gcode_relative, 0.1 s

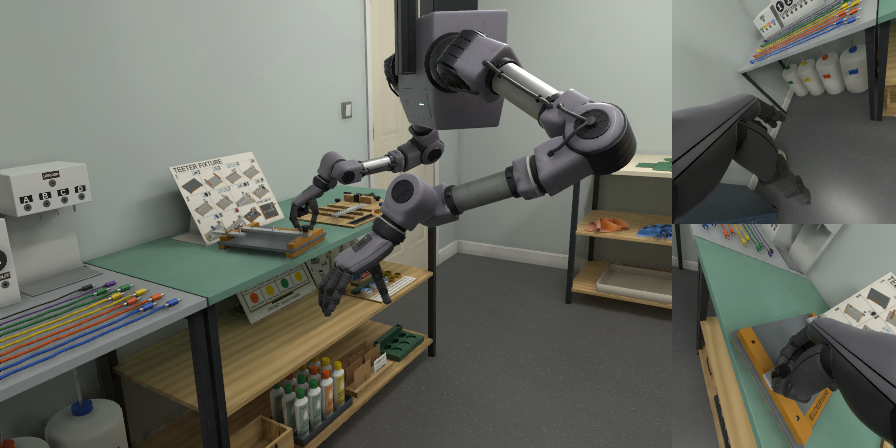R 333 -391 75, 0 1 -100, 100 -10 0, 18, tips 15 30 124, 22 63 125, 5 63 126, -11 40 59, -27 38 54. L 320 389 133, 0 0 -100, -100 0 0, 96, tips 15 12 123, 26 -105 124, 5 -106 125, -16 -106 122, -40 -102 103. Base. Camera 496 1330 541, -15 -96 -26, -99 16 -4

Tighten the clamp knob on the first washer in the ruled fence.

T1 G91 G1 X0.0 Y0.0 Z0.0 A0.0 B0.2 C-12.2 S2.9
T1 M100 (ring) 0.0 1.0 -1.5
T1 M100 (little) -0.1 0.2 -1.1
